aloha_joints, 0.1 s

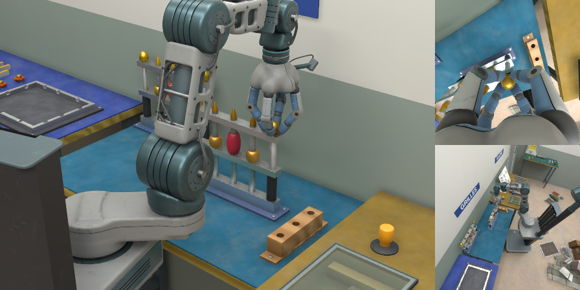R joints 61 -52 9 98 0 73 166, 495 -201 1035, -1 0 -100, -100 -9 1, 20, tips 0 -19 157, 21 0 157, 0 20 157, -19 0 157. Torso joints 583. Base. Camera -829 -721 1709, 80 40 -45, 45 -90 -1
[1.064, -0.910, 0.157, 1.718, 0.003, 1.274, 2.896, 0.13, 0.000, -0.019, 0.157, 0.021, 0.000, 0.157, 0.000, 0.020, 0.157, -0.019, 0.000, 0.157, 0.583, 0.000, 0.000, 0.000]

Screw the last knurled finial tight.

[1.064, -0.908, 0.147, 1.724, -0.002, 1.269, 2.924, 0.04, 0.000, -0.004, 0.149, -0.003, 0.000, 0.143, 0.000, -0.004, 0.143, 0.006, 0.000, 0.142, 0.583, 0.000, 0.000, 0.000]
